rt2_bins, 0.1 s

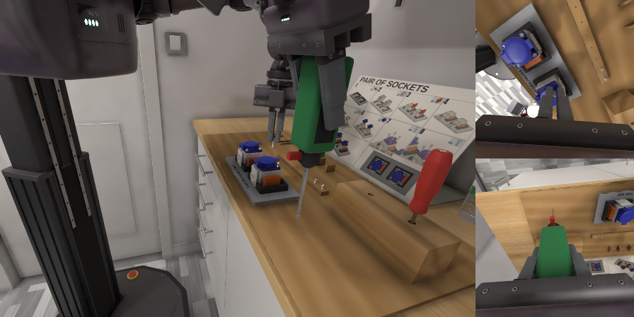R 553 -180 257, 30 17 -94, -49 87 0, 42. L 495 84 133, 0 -8 -100, 100 -9 1, 6. Base. Camera 512 -476 317, -17 90 -41, 98 21 5

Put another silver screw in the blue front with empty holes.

0 129 128 128 128 128 128 181 128 127 126 128 127 129 255 128 128 128
